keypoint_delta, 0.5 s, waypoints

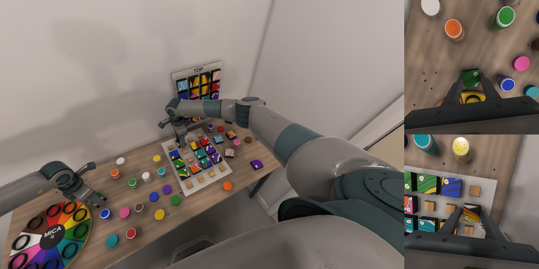R -124 733 556, 0 100 0, -48 0 88, 60. L -480 744 232, 0 100 0, 87 0 -49, 49. Base. Camera 1584, 0 77 64, 100 0 0

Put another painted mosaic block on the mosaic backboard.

R517458504500499500500499500 L504488500491500505509500496 B500500500
